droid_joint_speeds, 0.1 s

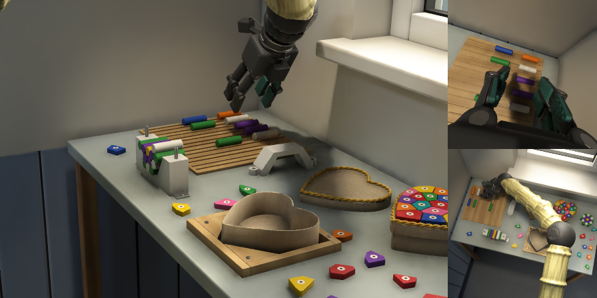R joints 107 22 43 68 -22 -38 119, 986 -76 885, 22 53 -82, 93 -37 0, 58. Torso joints 616. Camera -123 -899 1295, 73 58 -35, 63 -78 1

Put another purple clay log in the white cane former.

[-0.13, -0.07, 0.00, -0.18, 0.07, -0.02, -0.10, 0.48, -0.011]
